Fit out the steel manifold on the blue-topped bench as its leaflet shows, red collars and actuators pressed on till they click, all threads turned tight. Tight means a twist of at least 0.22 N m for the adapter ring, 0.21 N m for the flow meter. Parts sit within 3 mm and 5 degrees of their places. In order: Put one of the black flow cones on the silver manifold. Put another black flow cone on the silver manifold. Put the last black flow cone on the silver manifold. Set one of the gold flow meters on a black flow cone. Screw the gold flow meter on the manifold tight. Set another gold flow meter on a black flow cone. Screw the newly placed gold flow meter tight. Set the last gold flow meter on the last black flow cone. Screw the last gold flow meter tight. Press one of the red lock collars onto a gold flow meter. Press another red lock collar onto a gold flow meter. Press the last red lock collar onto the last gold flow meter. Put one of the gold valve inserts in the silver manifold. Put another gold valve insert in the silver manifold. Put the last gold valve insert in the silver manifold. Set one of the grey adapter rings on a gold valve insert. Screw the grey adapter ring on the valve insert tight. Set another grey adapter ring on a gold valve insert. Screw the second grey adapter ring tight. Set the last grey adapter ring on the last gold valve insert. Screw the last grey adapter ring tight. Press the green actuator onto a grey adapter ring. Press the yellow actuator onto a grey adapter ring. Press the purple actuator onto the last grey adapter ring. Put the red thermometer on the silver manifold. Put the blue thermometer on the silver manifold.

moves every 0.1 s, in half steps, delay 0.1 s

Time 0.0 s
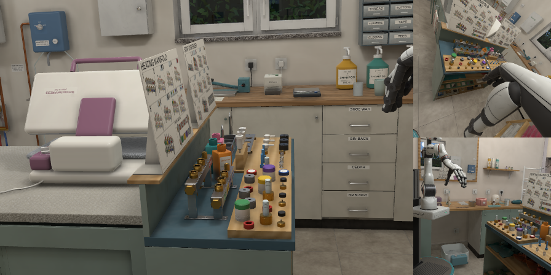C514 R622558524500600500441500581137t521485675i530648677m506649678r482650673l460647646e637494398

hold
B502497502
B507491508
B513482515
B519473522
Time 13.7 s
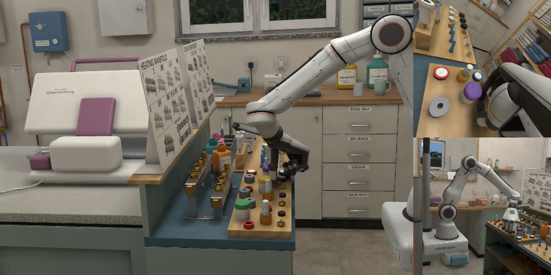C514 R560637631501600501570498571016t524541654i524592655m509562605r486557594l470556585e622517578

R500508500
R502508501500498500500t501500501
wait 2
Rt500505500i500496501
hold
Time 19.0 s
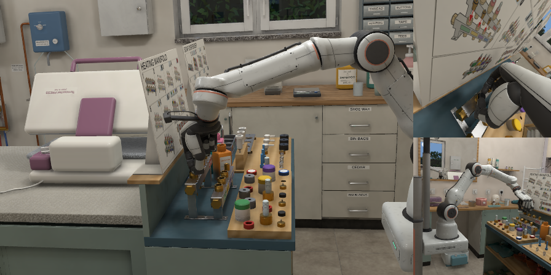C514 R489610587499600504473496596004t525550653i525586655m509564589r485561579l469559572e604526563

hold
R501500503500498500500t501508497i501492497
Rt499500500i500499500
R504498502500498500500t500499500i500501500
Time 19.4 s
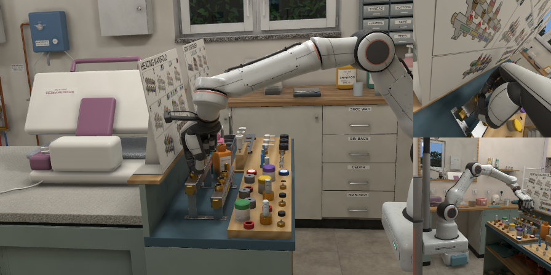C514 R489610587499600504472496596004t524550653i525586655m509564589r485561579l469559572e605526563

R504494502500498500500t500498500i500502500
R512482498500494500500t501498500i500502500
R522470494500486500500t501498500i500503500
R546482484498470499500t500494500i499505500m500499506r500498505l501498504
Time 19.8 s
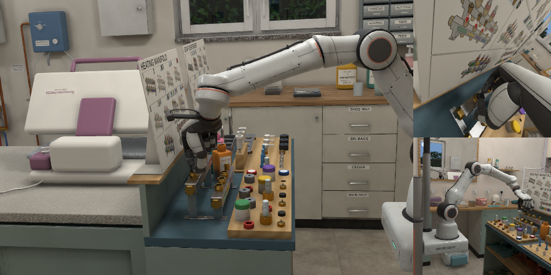C514 R491607586499600504466496594009t525547654i525589656m509564589r485561579l469559572e609523564

R568506477498456499500i499504501m500499508l500498504
R589520470500446500500t499495501m500500508r500498510l501497508
R597524465498438499500m500500508r500499507l500499505
R600526464498434499500m500499507r500500505
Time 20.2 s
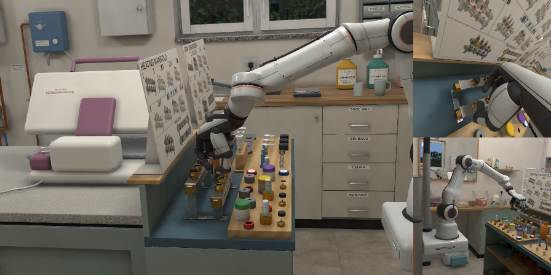C514 R505610581499600504437496578016t524541654i524593656m509563598r486558587l469556579e625515565

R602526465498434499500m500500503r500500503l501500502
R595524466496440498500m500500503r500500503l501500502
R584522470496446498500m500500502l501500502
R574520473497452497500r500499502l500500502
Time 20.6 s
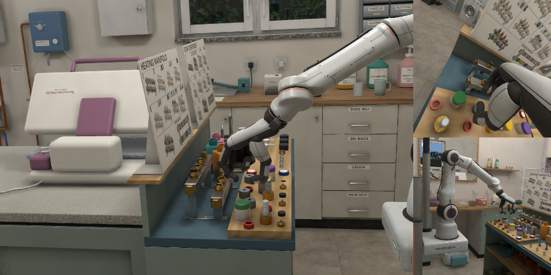C514 R528617572498600502407497535016t524540655i524593657m509562604r486558592l469556582e656510568

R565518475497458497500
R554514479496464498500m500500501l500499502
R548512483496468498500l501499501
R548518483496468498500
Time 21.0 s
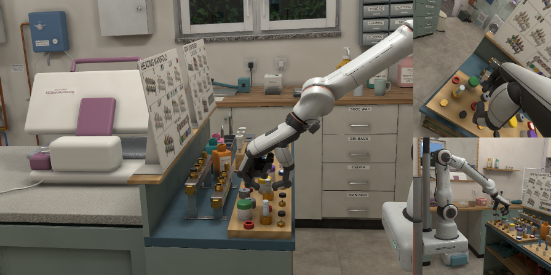C514 R541620567498600502400498507016t524540655i524593657m509562605r486557593l469555584e668511568

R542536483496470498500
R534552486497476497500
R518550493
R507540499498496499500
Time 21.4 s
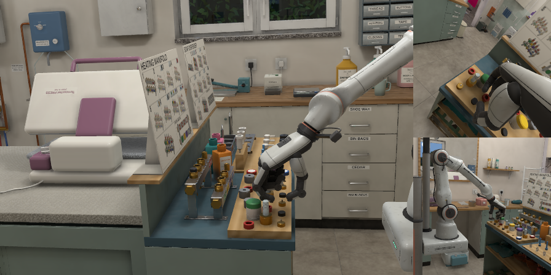C514 R548629564499600501400499490016t524540655i524592656m509562605r486557593l470555584e669511567

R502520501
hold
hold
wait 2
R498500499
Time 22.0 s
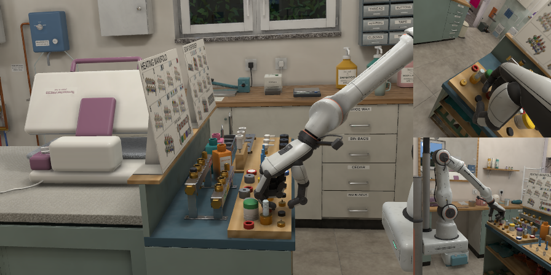C514 R548632564499600500401499490016t524540655i524593656m509562605r486557593l470555584e667511567

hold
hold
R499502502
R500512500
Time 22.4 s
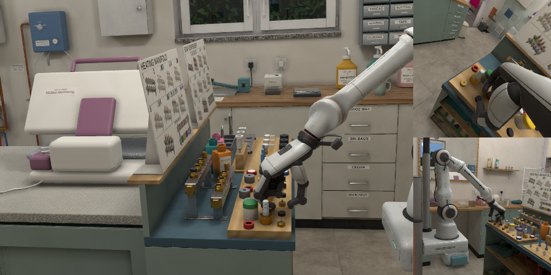C514 R548632564499600500401499490016t524540655i524593656m509562605r486557593l470555584e667511567

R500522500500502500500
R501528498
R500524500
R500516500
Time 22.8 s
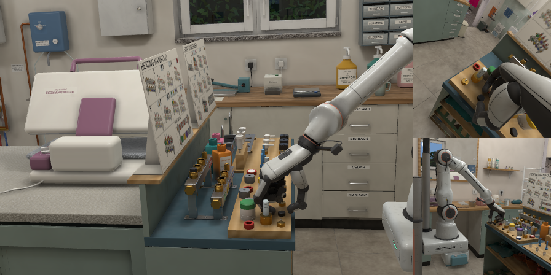C514 R548636564498600500400498491016t524540655i524593657m509562605r486557593l470555584e664511568

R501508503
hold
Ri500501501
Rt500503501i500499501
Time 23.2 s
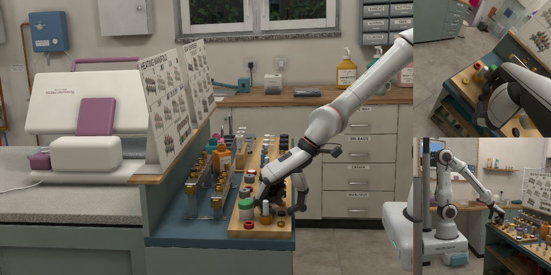C514 R548637564498600500400498491016t524540654i525592656m509562605r486557593l470555584e663510568

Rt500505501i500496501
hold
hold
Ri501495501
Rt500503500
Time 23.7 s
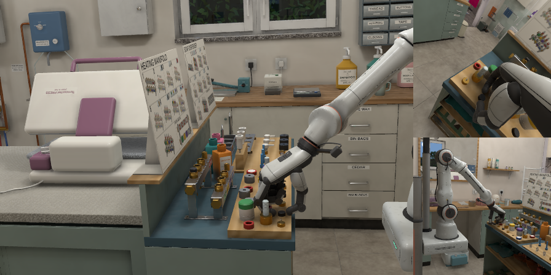C514 R548637564498600500400498491012t524543655i525590656m509562605r486557593l470555584e663510568

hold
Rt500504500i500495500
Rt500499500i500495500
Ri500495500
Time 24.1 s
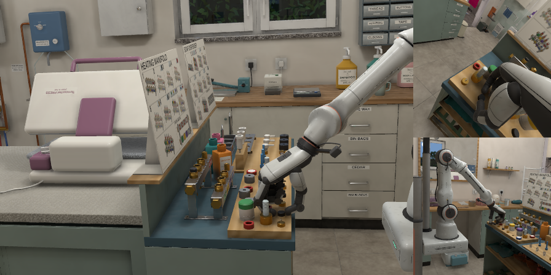C514 R547637564498600500400498491009t524545655i525587656m509562605r486557593l470555584e663510568

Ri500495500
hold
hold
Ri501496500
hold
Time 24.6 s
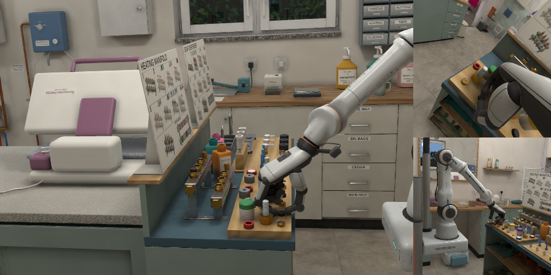C514 R547637564498600500400498491008t524544654i525584656m509562605r486557593l470555584e663510568

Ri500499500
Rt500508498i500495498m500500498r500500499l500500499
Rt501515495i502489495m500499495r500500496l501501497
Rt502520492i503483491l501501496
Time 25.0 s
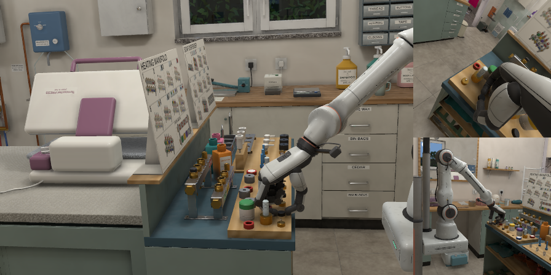C514 R547637564498600500400498491007t524544654i526583656m509562605r486557593l470555584e663510568

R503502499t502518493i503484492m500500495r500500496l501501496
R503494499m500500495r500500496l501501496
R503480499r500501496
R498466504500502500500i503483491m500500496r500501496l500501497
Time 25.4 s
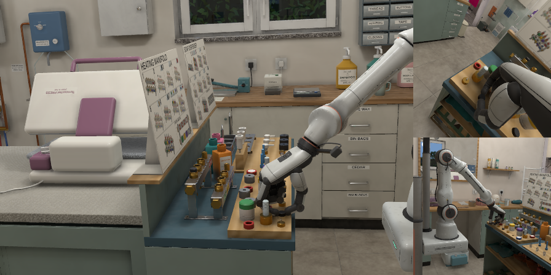C514 R548636564499600500400499491004t524547654i526583656m509562597r486557587l470557578e665511568

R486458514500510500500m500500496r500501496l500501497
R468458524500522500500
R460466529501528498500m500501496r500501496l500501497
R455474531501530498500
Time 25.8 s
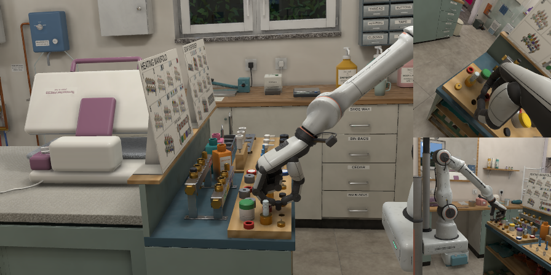C514 R543628567499600500400499502004t524547654i526582656m509561593r486558583l470558575e665511568

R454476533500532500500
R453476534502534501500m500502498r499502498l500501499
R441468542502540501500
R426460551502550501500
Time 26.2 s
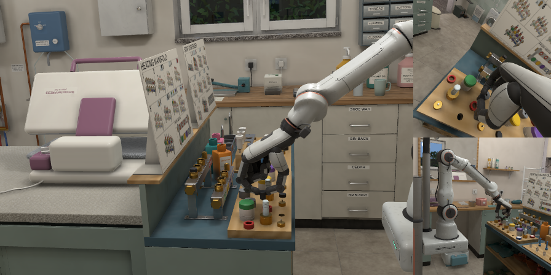C514 R534624573500600499403500523005t524547654i526582656m509563590r486559581l469559573e659510568

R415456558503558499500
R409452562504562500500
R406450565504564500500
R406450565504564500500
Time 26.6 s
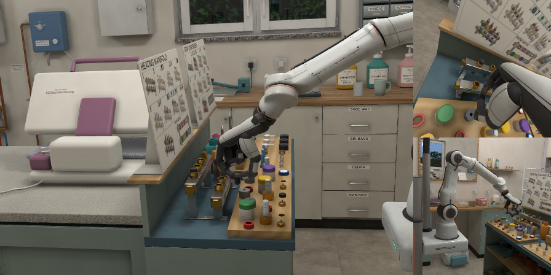C514 R514613586500600499424501565005t524547654i526582656m509564589r486560580l469560573e636512569

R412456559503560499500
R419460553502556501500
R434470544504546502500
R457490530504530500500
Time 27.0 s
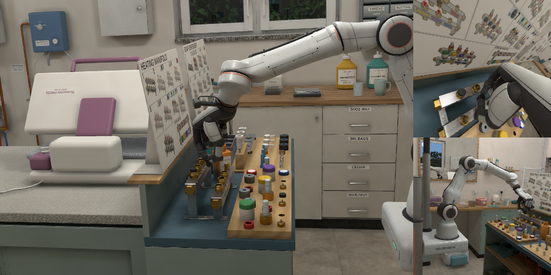C514 R495604599500600499459501591005t524547654i526582656m509564589r486560580l469560572e613521569

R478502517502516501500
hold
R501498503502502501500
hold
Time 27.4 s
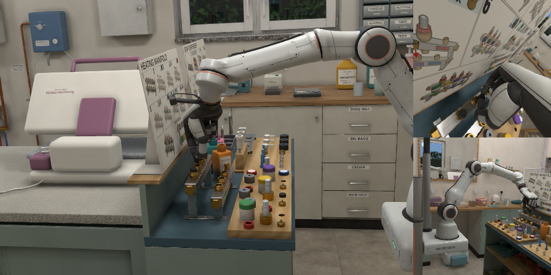C514 R491604602501600499469501595005t524547654i526582656m509564589r486560580l469560573e608524569

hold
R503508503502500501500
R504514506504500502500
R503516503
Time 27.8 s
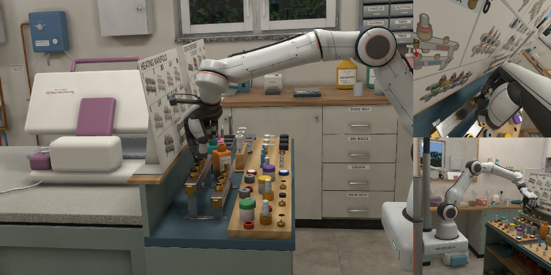C514 R491605602500600501470499595005t524547654i526582656m509564589r486560580l469560573e608524569

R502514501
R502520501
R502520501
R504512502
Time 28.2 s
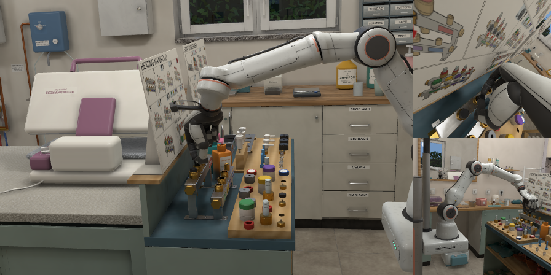C514 R491609602500600502469498595005t524547654i526582656m509564589r486560580l469560573e607524569

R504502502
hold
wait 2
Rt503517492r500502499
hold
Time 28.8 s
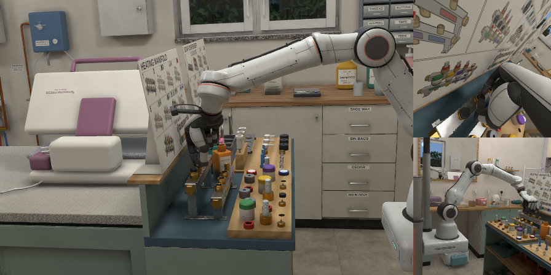C514 R491610602500600502469498595005t524547654i526582656m509564589r486560580l469560572e607524569

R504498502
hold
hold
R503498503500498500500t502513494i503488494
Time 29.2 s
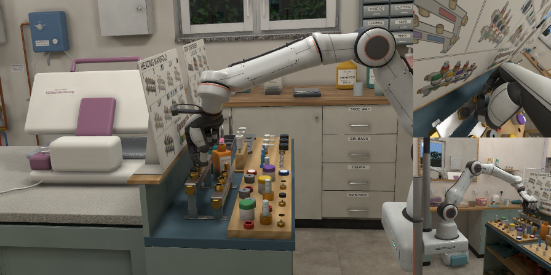C514 R491610602500600502469498595005t525547654i526582656m509564589r486561579l469560572e608524569

Rt501505498i501496498
R504498502500498500500t500499500i500501500
R504494502t500499500
R511480500t499498500i499502500
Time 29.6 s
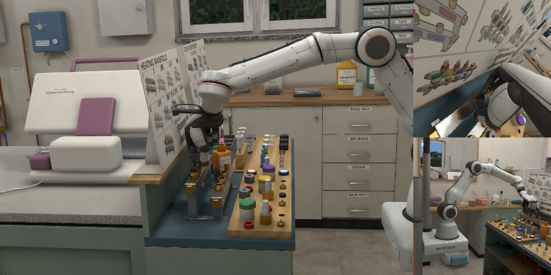C514 R491610603500600502468498595008t525545655i526584656m509564589r486561579l469560572e608524569

R526466500t500498500i500502500
R561474495499502502500t500495500i499507500m500499502r500499502l500499502
R594494492500504500500i499508500m500499508l500500504
R615506490500506500500m500499508r500497508l500498505
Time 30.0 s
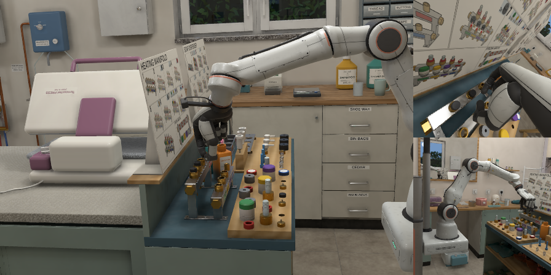C514 R503606602499600502469498595015t525541655i525590656m509563592r486560581l468559574e620518569

R624508489500506500500t499499500m500500509r500498505l501497508
R626508490499506497500m499499508r500498509
R626508490500506496500m499499507r500499507l501500503
R621508490500506496500m500500503r500499506l501500502
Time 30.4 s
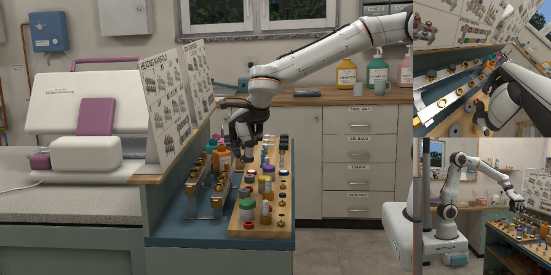C514 R530608600498600502473498596017t524540655i524593656m509562603r486558591l469556582e643511568

R621514490499506497500m500500502l501500502
R603540491499506497500
R581570493l500499502
R545586497500502496500m500500501
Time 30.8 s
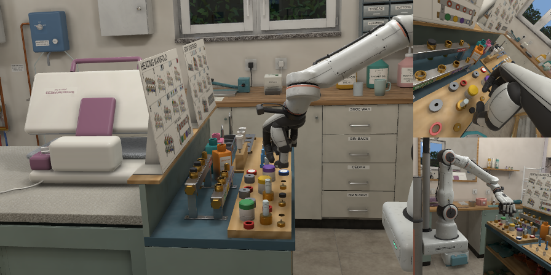C514 R553616598498600502477498597016t524540655i524593656m509562605r486557593l470556584e660510568

R515584500
R502566501
R500544500
R500518500
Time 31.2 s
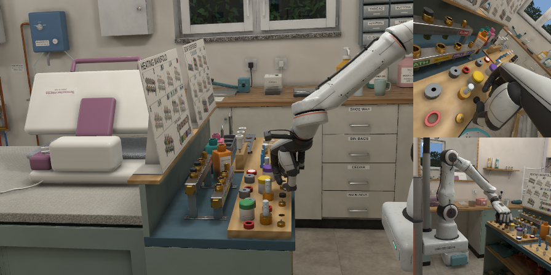C514 R554631597500600502477498597016t524540655i524593656m509562605r486557593l469555585e653510568

R502504501
hold
hold
R500512500
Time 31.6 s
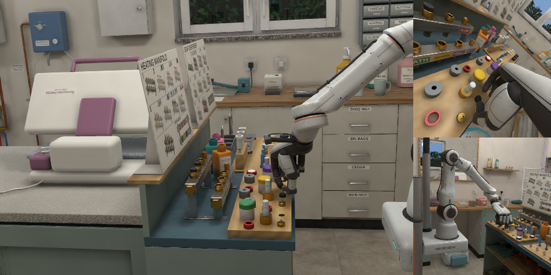C514 R555632597500600502477498597016t524540655i524593656m509562605r486557593l469555585e653510568

R500526500
R502530501
R502524501500500500500
R502514501
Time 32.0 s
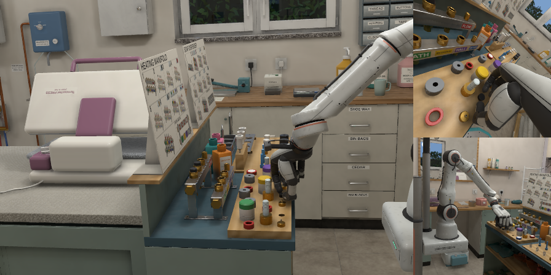C514 R555637598500600502478498597017t524540654i524593656m509562605r486557593l469555585e649510568

Ri500500501
Rt501502500i500499500
Rt501504499i501497499m500500497r500501497l501501497
Rt501507498i501494498m500500495r500500496l501501496
Rt502512496i502489496r500500496
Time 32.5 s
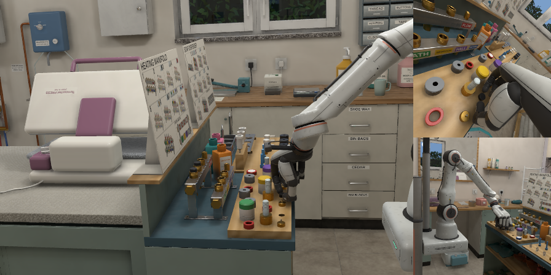C514 R555637597500600502478498597014t524541653i525590655m509562602r486558591l470556582e649510568

R502504501t502517494i502485494m500500495r500500496l501501496
R502498501t502515495i502488495m500500496r500500496
R502488501i502489496m500500496r500501496l501501497
R500468500t501513496i502487495m500500496r500501496l500501497
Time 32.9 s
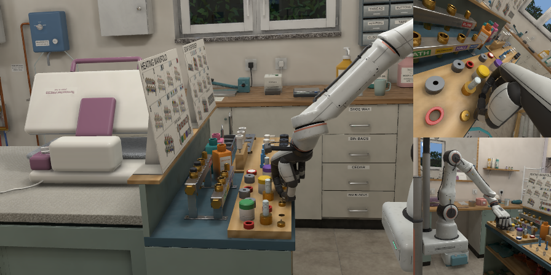C514 R555637597500600502477498597004t525549652i526586654m509562597r486557587l470557578e649510568

R499448502t501514495i503485494m500500496r499501496l500501497
R497430503i503484493m500500496r499501496l500501497
R487420505t501515494i503483493m500501496r499501497l500501497
R457426515498498499500
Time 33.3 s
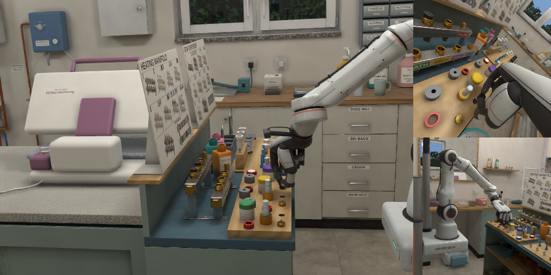C514 R553623598500600502477498597003t525549653i526585655m509562591r486559582l469559574e657510568

R427440524t502516493m500502498r500502498l500501498
R402454533501496498500
R392464535500494500500
R389470536
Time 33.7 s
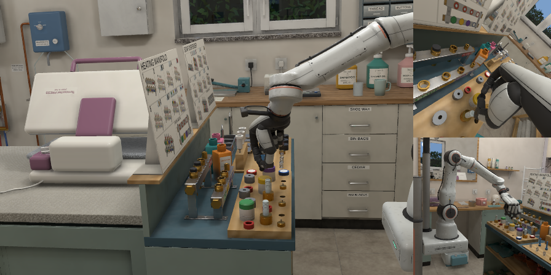C514 R534612604501600501474500597004t525549653i525585656m509564589r486560580l469560572e643511569

R389470536499496502500
R389470536499494502500
R394470536501494503500
R399470534
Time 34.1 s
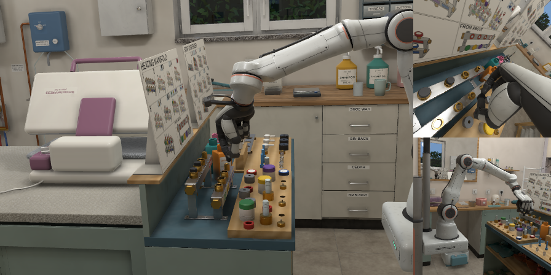C514 R509605611502600500471501596004t525549653i525585656m509564589r486560580l469560572e622516571

R410476529500496504500
R435488520t501516493i503483491r499501499
R462502514
R484504506
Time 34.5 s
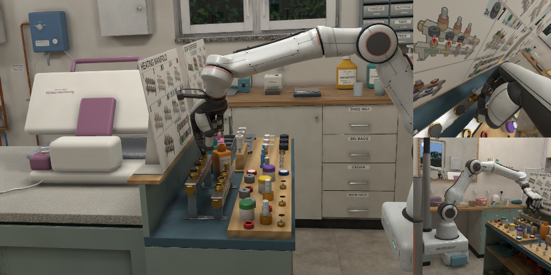C514 R494603616502600499469501595004t525549654i525585656m509564589r485561579l469560572e610523574

hold
hold
hold
hold
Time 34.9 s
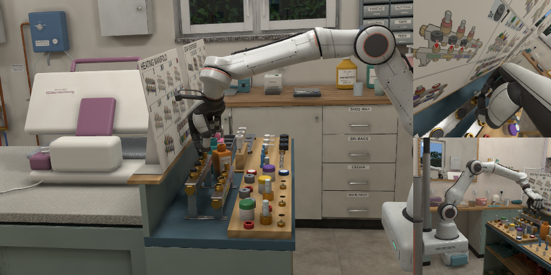C514 R493603616501600500469500595004t525549654i525585656m509564589r485561579l469560572e610523574

hold
R502506501
R502514501497500501500
R502516501
R502514501
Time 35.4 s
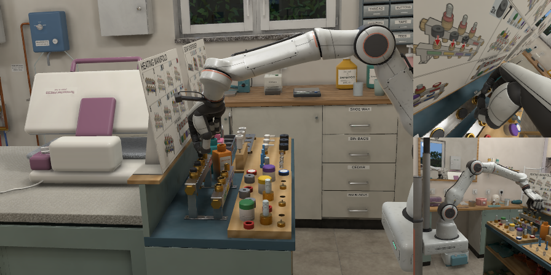C514 R493605616500600499469501595004t524549654i525585656m509564589r485561579l469560572e610523574

R503518499
R503520499
hold
R502502501
